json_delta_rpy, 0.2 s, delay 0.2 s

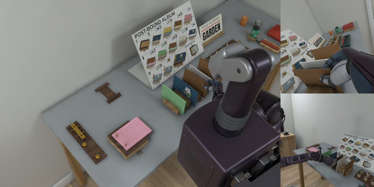R 443 -371 903, 90 17 -40, 18 -98 -3, 14, tips 12 26 104, 18 53 105, 3 53 105, -11 53 102, -23 55 92. Base. Camera -155 359 1895, 55 -34 -77, -53 -85 0

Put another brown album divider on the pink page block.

{"arm": {"grip": 0.00, "thumb": {"thumb_x": 0.1, "thumb_y": 2.7, "thumb_z": 0.1}, "index": {"index_x": 0.0, "index_y": -3.9, "index_z": 0.2}, "middle": {"middle_x": 0.0, "middle_y": -3.1, "middle_z": 0.1}, "ring": {"ring_x": 0.0, "ring_y": -4.5, "ring_z": 0.1}, "little": {"little_x": -0.1, "little_y": -4.1, "little_z": 0.1}}}
